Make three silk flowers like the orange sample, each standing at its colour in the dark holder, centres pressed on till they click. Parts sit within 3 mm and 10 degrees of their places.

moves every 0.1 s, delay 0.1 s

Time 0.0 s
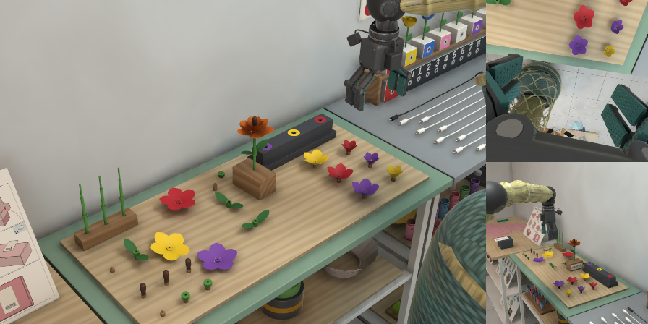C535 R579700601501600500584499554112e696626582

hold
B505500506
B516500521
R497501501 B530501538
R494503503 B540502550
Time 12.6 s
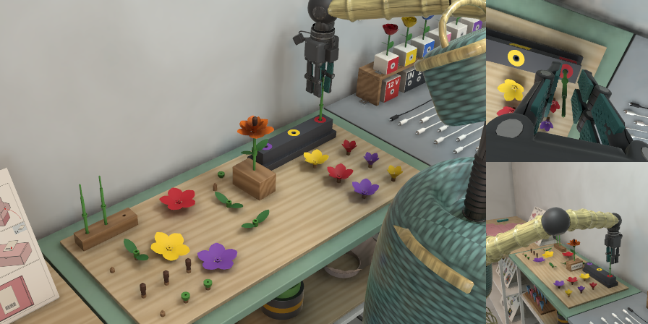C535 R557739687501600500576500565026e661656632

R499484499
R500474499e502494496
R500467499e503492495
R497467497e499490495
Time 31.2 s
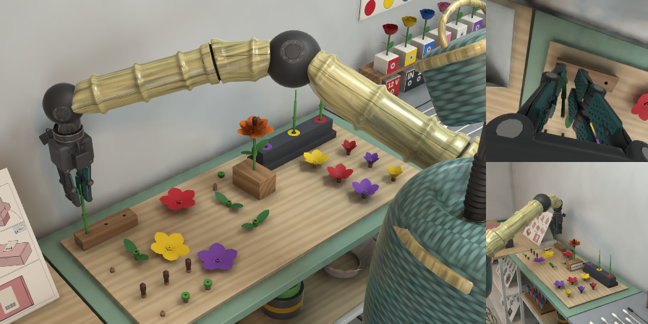C535 R412744572501600500576499565016e529662577

hold
hold
hold
hold
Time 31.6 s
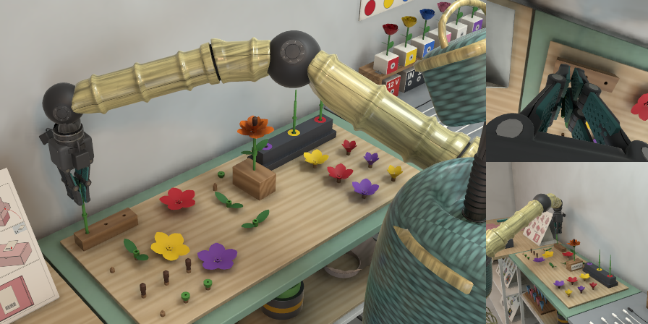C535 R411744572501600500576499565005e529663577

hold
hold
hold
R501500500
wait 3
R500491500
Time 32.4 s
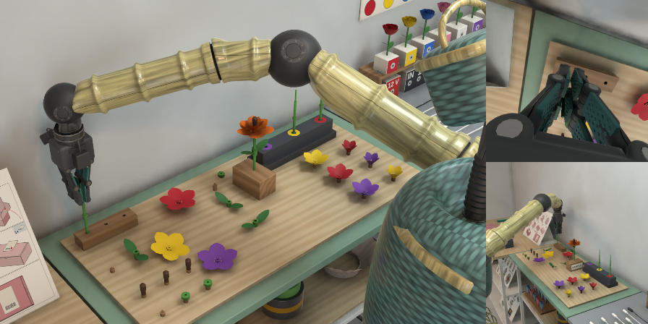C535 R412744572501600500576500565005e529662577

R500480500
R501472500
R502470500
R506473504
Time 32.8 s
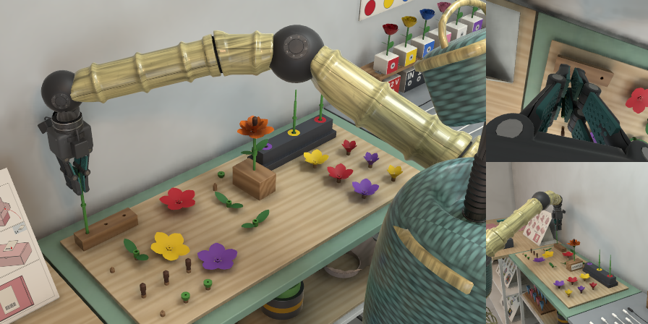C535 R412732573501600500576500565005e531658576

R511477509e512487509
R520483515e520485518
R528488521e526482523
R535488527e533479526
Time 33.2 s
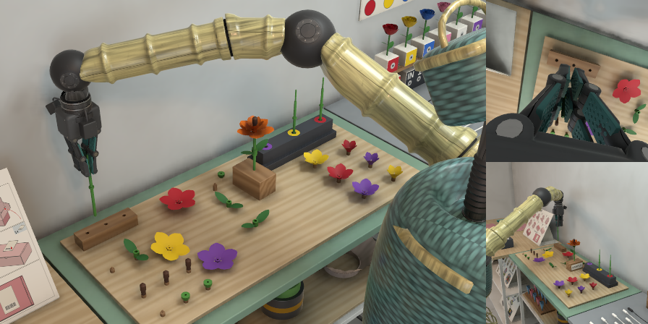C535 R422726580500600500576500565005e539650582

R540487530e537478528
R541487531e539479527
R542489531e539482526
R542491532e540485525
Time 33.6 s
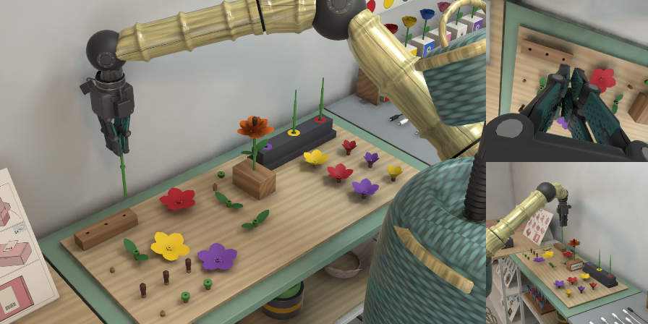C535 R440721594500600500576500565005e556641594

R542492533e540487524
R542493533e539489523
R542494532e540490521
R543495532e540492520
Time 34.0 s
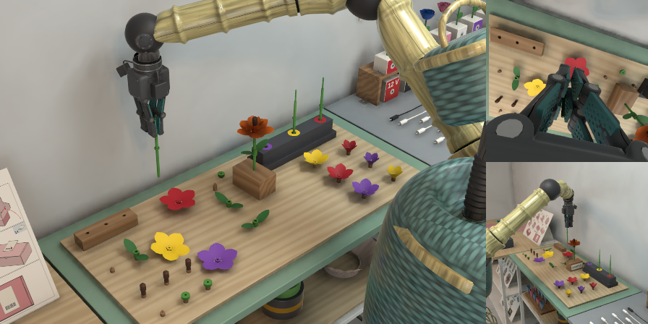C535 R456718606500600500576500565005e574636605

R543496532e540494519
R543497533e540496518
R542498533e540498517
R542497532e540499516
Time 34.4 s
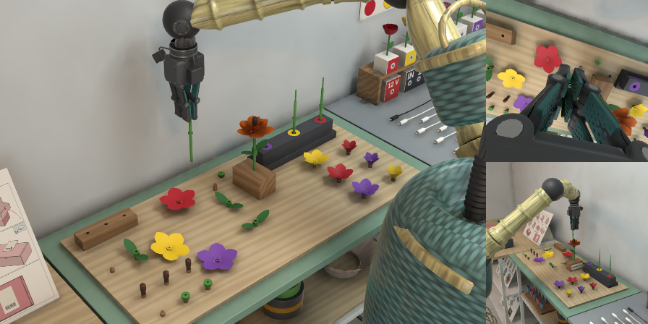C535 R475717621500600500576500565005e592634613

R542498532e540500515
R542499532e539501514
R542500532e539502513
R542504532e538505512
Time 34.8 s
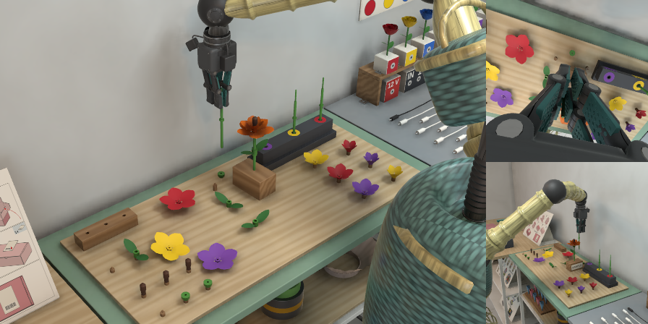C535 R494717635500600500576500565005e610634619

R541507532e537507511
R540510530e535508511
R537512528e532509510
R530514522e525509508
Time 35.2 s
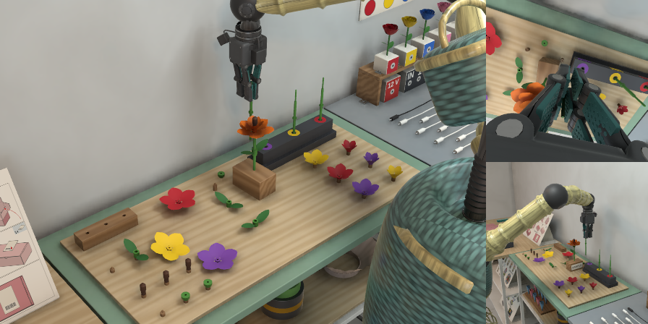C535 R513722649500600499576500565005e626638624

R522515517e518509507
R512515510e509507505
R505515503e503505504
R501509500
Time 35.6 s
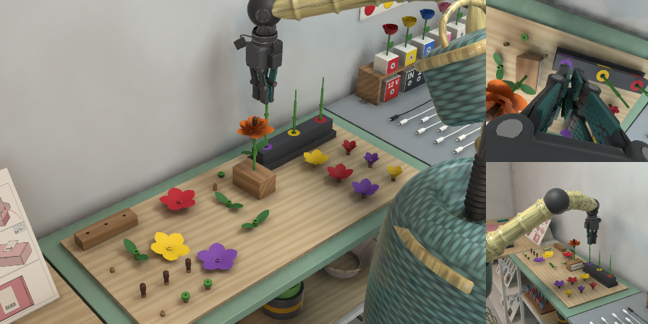C535 R518728653501600499576500565005e631641627

hold
hold
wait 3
R499499499
hold
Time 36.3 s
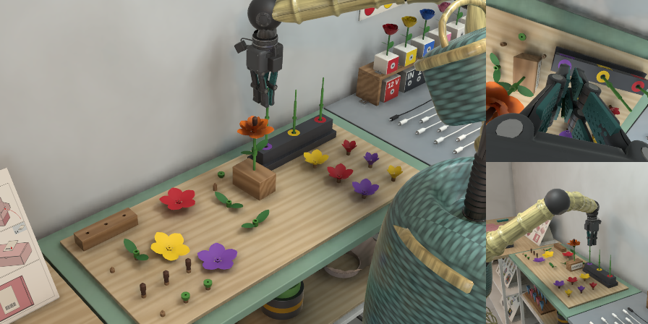C535 R518728653501600500576500565005e631641627

hold
hold
R500504500
R499507500
R499509499
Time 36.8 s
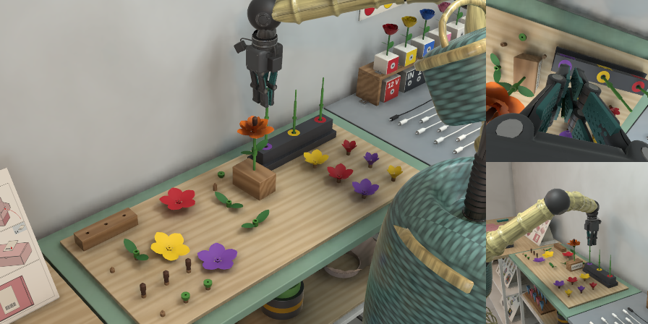C535 R517730653501600500576500565005e631642627

R500509499
R500513499
R500517500
R500516500e499508504
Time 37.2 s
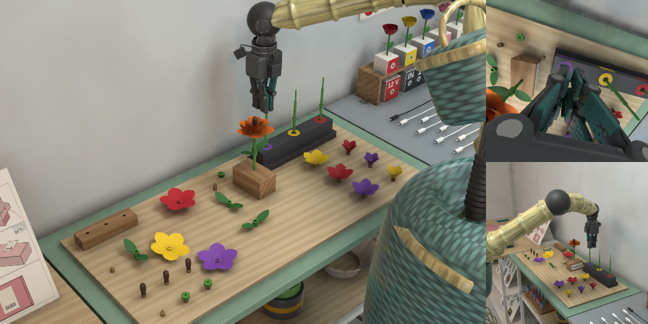C535 R517736653501600500576499565005e629643628

R500511500
R500505500
R500501499
hold
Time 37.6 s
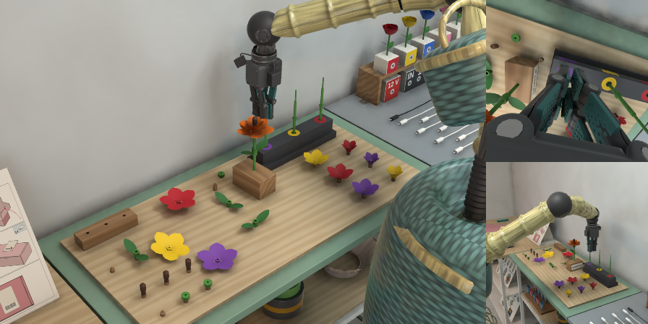C535 R517739653501600500576500565005e629645629

hold
R500500500500500500520
hold
hold
